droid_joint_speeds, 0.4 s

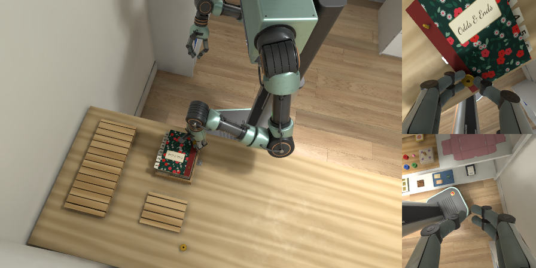R joints -30 0 138 23 -100 31, 276 -149 83, 12 38 -92, 91 -42 -6, 8, tips 0 -13 146, 12 12 146, -12 12 147. L joints -17 25 131 26 -110 141, 310 296 84, 0 0 -100, 56 -83 0, 14, tips 0 16 145, 12 -15 146, -12 -15 147. Torso joints 772. Base. Camera 380 802 1245, -8 -42 -90, -100 7 5

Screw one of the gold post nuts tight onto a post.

[0.00, 0.00, 0.00, 0.00, 0.00, 0.00, 0.94, 0.000, 0.000, 0.000, 0.000, 0.000, 0.000, 0.000, 0.000, 0.000, -0.01, -0.03, 0.01, -0.03, -0.01, -2.10, 1.00, 0.000, -0.003, -0.003, 0.000, 0.005, -0.002, 0.000, 0.003, 0.000, 0.000, 0.000, 0.000, 0.000]
